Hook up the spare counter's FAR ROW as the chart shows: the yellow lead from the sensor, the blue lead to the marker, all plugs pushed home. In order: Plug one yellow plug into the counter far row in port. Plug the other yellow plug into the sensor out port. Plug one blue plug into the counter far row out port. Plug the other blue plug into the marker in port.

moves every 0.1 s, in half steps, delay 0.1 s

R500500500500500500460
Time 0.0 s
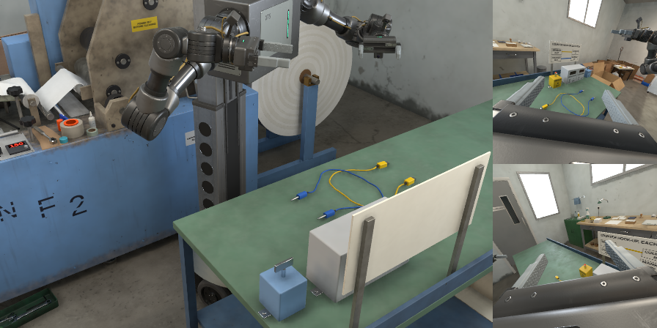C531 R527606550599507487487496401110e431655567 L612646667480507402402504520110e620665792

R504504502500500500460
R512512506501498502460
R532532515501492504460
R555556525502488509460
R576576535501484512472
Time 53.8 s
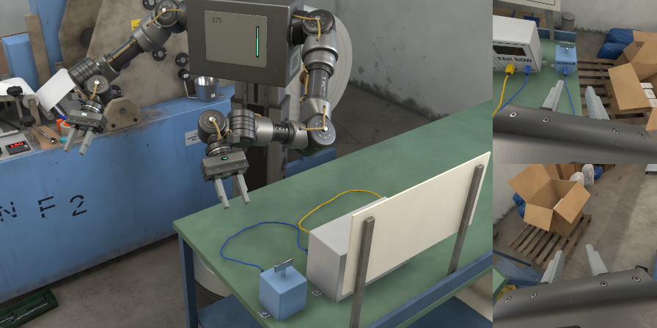C531 R372690581474559424405500532042e360675684 L494685506530560426407500462042e547672572

hold
hold
hold
hold
hold
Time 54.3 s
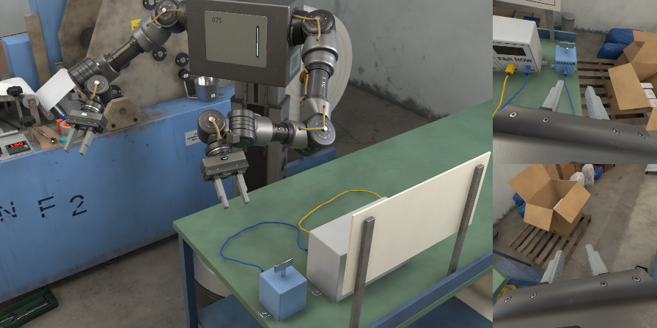C531 R372690581474559424405500532042e360675684 L494685506531560426407501462042e547672572

hold
hold
hold
hold
hold
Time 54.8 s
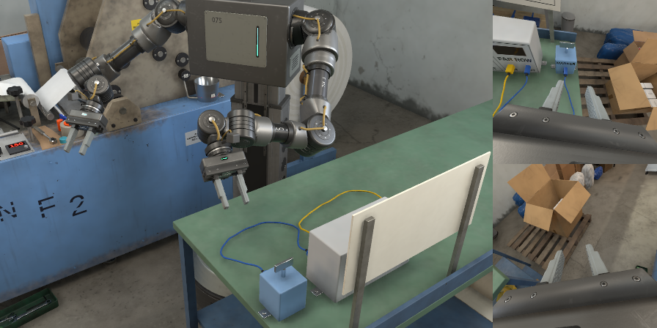C531 R372690581474559424405500532042e360675684 L494685506531560426407501462042e547672572

done
